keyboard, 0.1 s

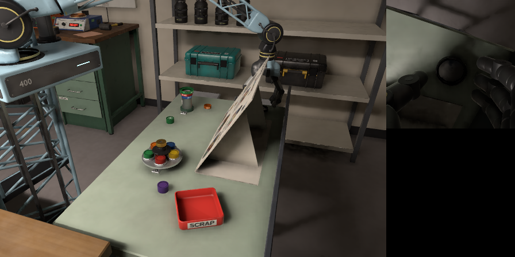R 290 500 1144, -1 100 -1, 100 1 -7, 74, tips 0 -49 176, 30 48 178, 0 48 178, -30 47 178. Camera 553, 0 49 87, 100 1 0

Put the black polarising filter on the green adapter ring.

> a1 f7 s1 x1
